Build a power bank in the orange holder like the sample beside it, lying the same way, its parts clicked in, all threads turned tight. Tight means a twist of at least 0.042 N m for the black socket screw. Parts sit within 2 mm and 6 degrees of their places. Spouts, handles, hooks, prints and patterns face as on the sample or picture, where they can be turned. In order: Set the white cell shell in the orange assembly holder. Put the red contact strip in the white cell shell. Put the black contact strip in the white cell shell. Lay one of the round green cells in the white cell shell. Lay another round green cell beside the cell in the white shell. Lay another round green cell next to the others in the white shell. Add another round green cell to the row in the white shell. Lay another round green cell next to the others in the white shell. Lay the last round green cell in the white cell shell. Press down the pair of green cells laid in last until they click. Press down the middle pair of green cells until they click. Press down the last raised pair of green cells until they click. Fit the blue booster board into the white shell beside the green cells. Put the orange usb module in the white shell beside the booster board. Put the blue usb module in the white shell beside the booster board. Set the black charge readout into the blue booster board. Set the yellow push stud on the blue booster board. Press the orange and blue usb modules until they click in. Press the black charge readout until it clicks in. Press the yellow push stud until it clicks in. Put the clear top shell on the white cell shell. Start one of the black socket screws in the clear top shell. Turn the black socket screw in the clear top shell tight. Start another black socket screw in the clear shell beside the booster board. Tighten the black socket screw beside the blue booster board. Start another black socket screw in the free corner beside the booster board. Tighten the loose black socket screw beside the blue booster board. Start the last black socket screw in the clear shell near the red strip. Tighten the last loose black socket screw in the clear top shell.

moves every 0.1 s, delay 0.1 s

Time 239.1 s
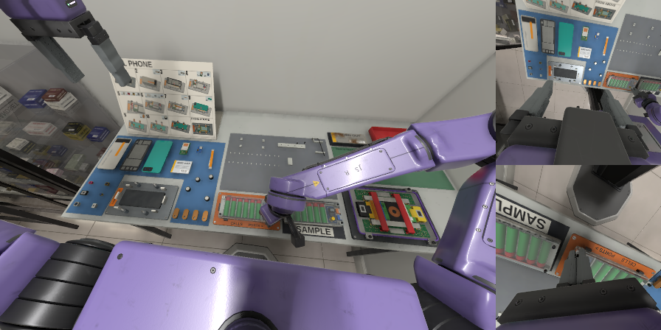C558 R522636284500600500405500469005e596543288 L426549332500600500599500488094e386527265 E507558

R500500500500570500500
R500500500500570500500
R499500500500569500500
R499500500500570500500
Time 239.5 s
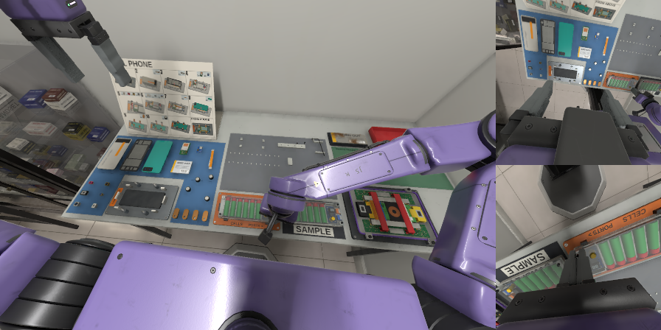C558 R522636284500600500415500553005e598548289 L426549332500600500599500488094e386527266 E507558

R500500500500570500500
R499500500500570500500
R499500500500569500500
R499500499500569500500
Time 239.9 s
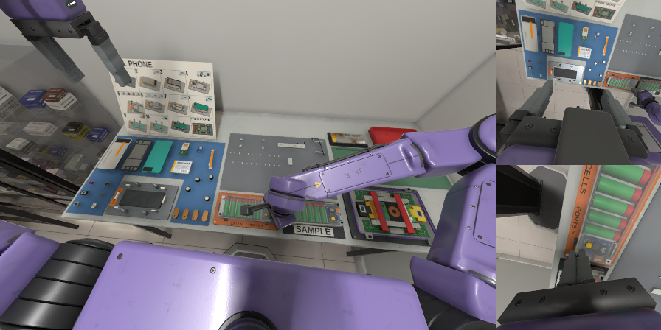C558 R522636284501600500486500599005e600553290 L426549332500600500599500488094e386527266 E507558

R500500500501570500500e506520501
R500500499500570500500
R500500500500570500500
R500500500500570500500
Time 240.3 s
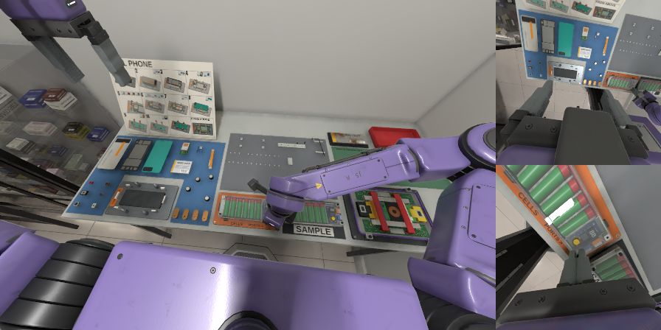C558 R522636284500600500567500574005e602560290 L426549332500600500599500488094e386527265 E507558

R500500500500570500500
R500500500500570500500
R500500500500570500500
R500501499500570500500
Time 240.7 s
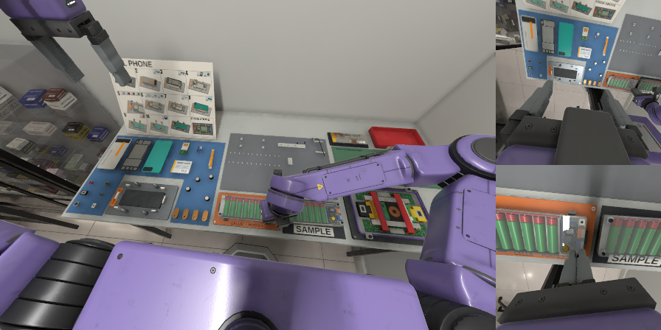C558 R522636284500600500600500496005e604566289 L426548332500600500599500488094e386527265 E507558

R500501499500569500500
R499501499500570500500
R499501500500568500500
R500501500500562500500
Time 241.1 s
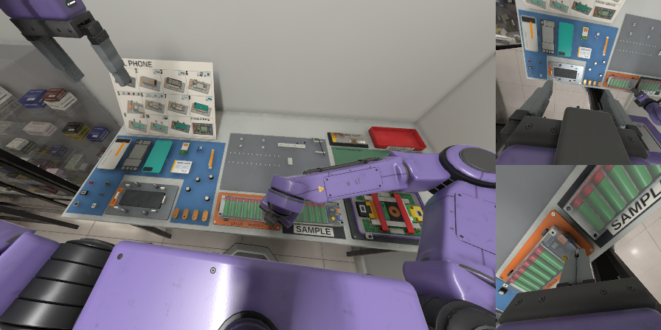C558 R522636284500600500561500421005e605573289 L426548332500600500599500488094e386527266 E507558

R500501500500552500500
R500501500500534500500
hold
hold
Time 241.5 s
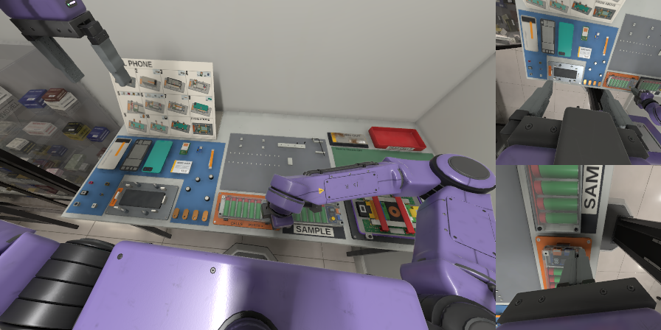C558 R522636284500600500508500400005e605578288 L426549332500600500599500488094e386527266 E507558

hold
R500501500500500500510
hold
hold
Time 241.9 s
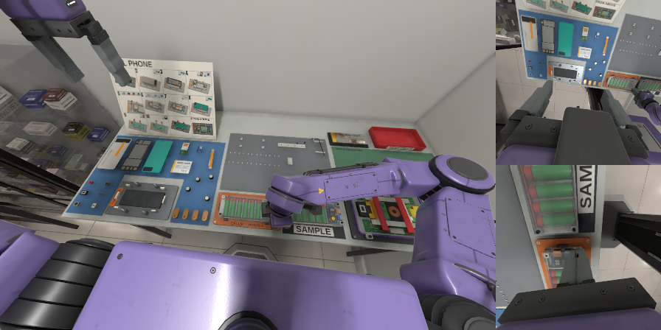C558 R522636284500600500506500400015e605578288 L426549332500600500599500488094e386527266 E507558

hold
R500499500
R500495500
R501490502500498500500
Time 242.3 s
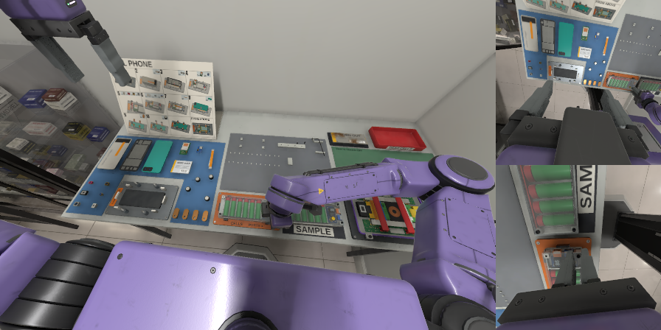C558 R522636284500600500506500400015e605577288 L426548332500600500599500488094e386527266 E507558

R505486511500491500500
R511486523500481500500
R519491541500467500500
R526497555500455500500
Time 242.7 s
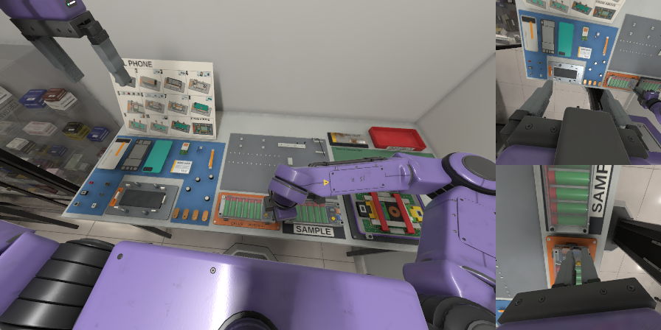C558 R525632291500600500527500404015e609572286 L426549332500600500599500488094e386527266 E507558

R531501564500448500500e516484486
R533501568500444500500e510485490
R533502569500443500500e505489495
R533502569501443500500
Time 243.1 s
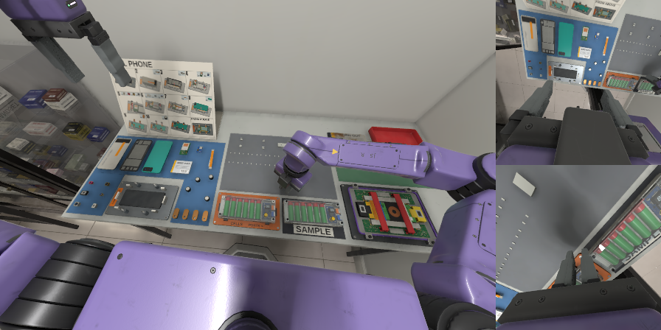C558 R536632315500600499581500441015e613567282 L426549332500600500599500488094e386527266 E507558

R533502569501443500500
R533502569501443500500
R533501569501443500500
R532502568501443500500
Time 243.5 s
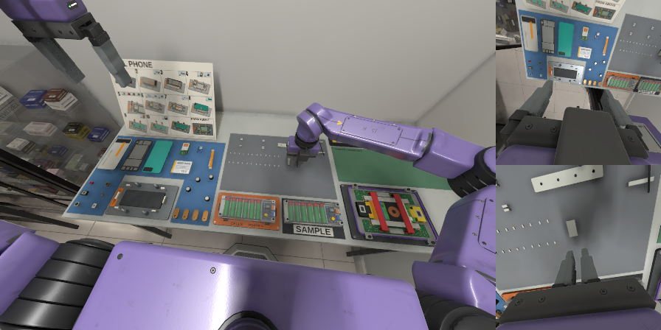C558 R548633340500600499600500508015e610564285 L426549331500600500599500488094e386527266 E507558

R530503565501446500500
R527504558501451500500
R520506543501464500500
R512508526501477499500
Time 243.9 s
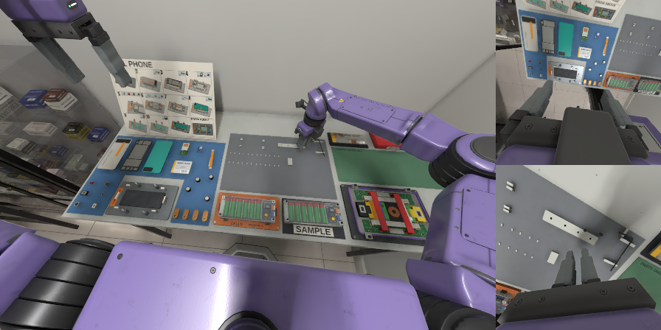C558 R558634361499600499577501564015e601563291 L426549331500600500599500488094e386527265 E507558

R505508512
R501506504501496500500
hold
hold
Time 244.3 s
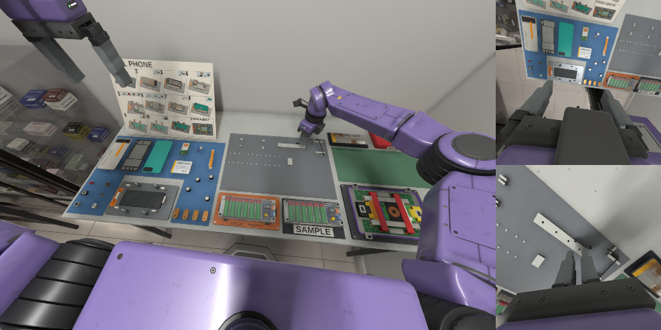C558 R560636364500600500571500571015e599564292 L426549332500600500599500488094e386527266 E507558

hold
hold
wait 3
R499501501500496500500
R496502503500491500500
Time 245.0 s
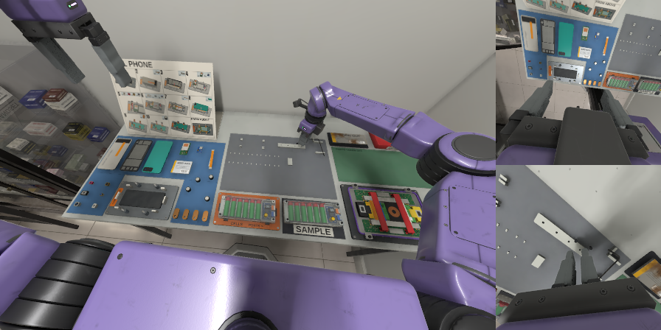C558 R560637364500600500570500571015e600565292 L426549332500600500599500488094e386527266 E507558

R493505506500483500500
R490507508500477500500
R491507508500478499500
R493507507500482499500
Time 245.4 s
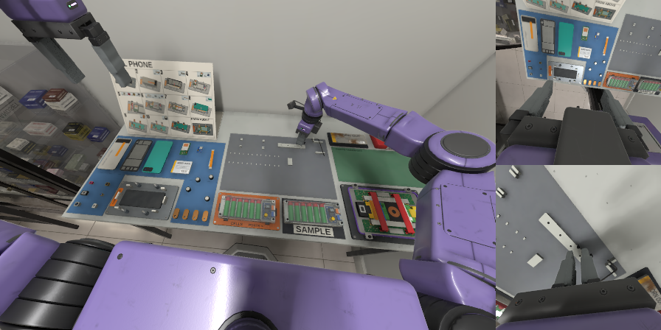C558 R557639367500600500551500586015e596566294 L426549332500600500599500488094e386527265 E507558

R496508504500489500500
R499510502
R500509500
R500507500
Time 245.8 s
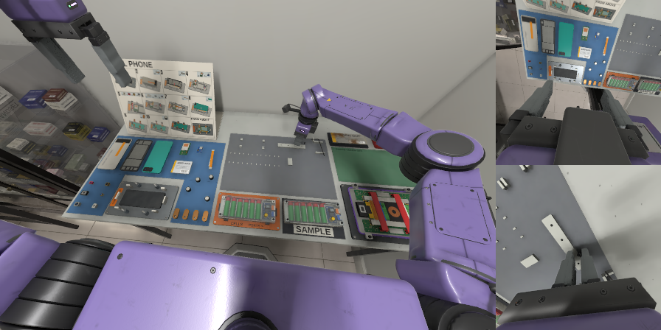C558 R556642368500600500542500591015e594568296 L426549332500600500599500488094e386527266 E507558

hold
hold
hold
R500500500500500500485
hold
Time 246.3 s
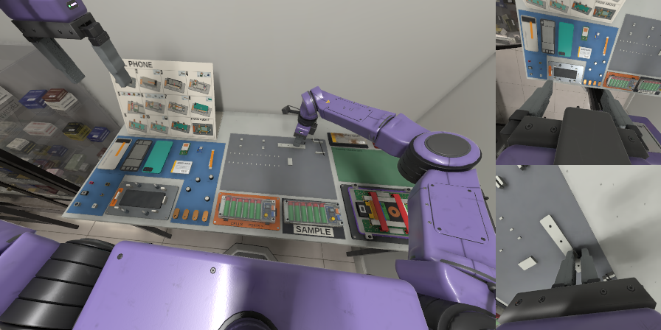C558 R556643368500600500542500591015e594568296 L426549332500600500599500488094e386527266 E507558

hold
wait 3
R500499500
R500496500
R500490500
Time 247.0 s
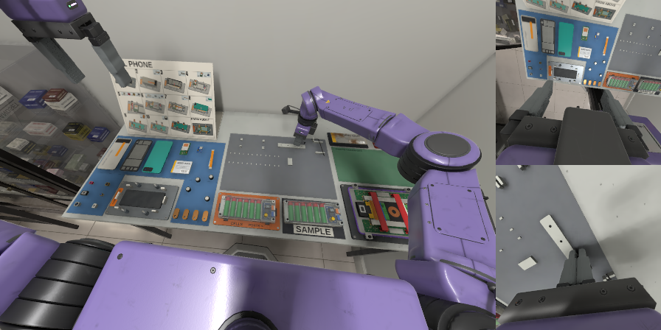C558 R556643368500600500542500591005e593568296 L426549332500600500599500488094e386527266 E507558

R500481500
R500474498500499500500
R497474493500494500500
R493478485500486500500
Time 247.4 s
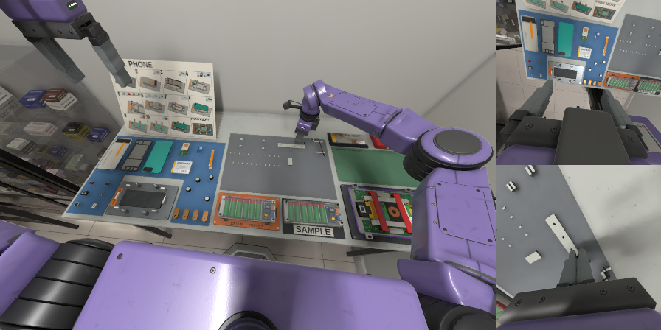C558 R555635367500600500540500592005e595564295 L426549332500600500599500488094e386527266 E507558

R486487472500473500500
R480494460500462500500
R475498451499453500500
R473499447499449500500e516493488
